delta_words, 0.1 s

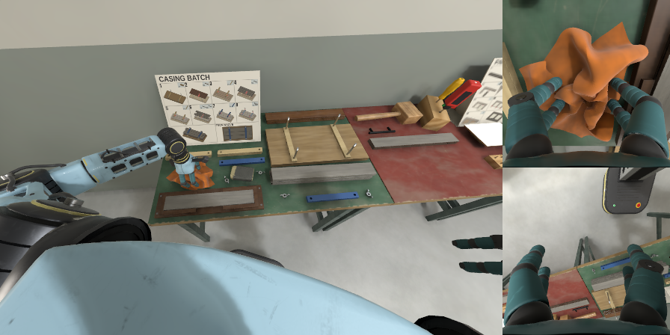R 439 328 7, 0 100 0, -96 0 27, 112, tips 19 -66 131, 19 66 131, -19 66 131, -19 -66 131. L -246 619 345, 1 100 0, 8 0 -100, 66, tips 18 41 131, 19 -41 131, -19 -41 131, -19 41 131. Base. Head 16 58. Camera 634, 0 85 53, 100 0 0

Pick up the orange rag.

R away 1 tipaway 0i500500500r500500500 L left 1 down 2 near 1 tipaway 0 close 2t500497500i500503500m500502500r500497500 B500500500
